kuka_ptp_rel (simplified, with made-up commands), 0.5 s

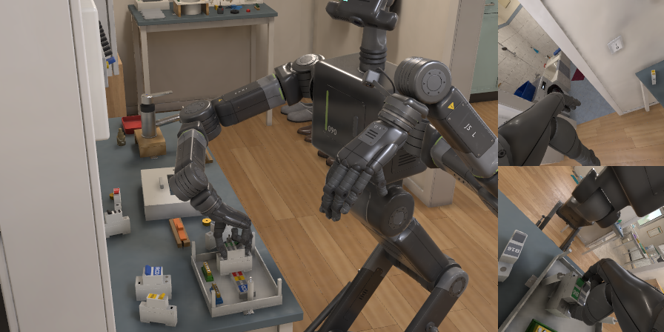R joints 71 20 -83 82 110 -86 -110, 378 -8 68, 5 21 -98, -96 26 0, 26, tips 15 18 124, 14 72 125, 6 45 63, -10 43 56, -22 42 51. L joints 96 75 -46 97 83 -103 19, 407 445 447, 0 0 -100, -100 0 0, 96, tips 15 12 123, 21 -106 124, 4 -106 125, -13 -107 122, -28 -104 102. Torso joints 315. Base. Camera 1054 1177 991, -46 -77 -45, -86 51 1

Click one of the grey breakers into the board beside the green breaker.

R: PTP_REL {A1 1.40, A2 0.45, A3 -0.35, A4 1.08, A5 1.26, A6 0.00, A7 0.82}
R: GRIP(11.7)
R: SET_thumb({thumb_x -1.9, thumb_y -15.5, thumb_z 2.4})
R: SET_index({index_x -2.1, index_y 15.5, index_z 2.9})
L: PTP_REL {A1 -0.07, A2 0.16, A3 0.03, A4 0.33, A5 0.11, A6 0.04, A7 0.19}
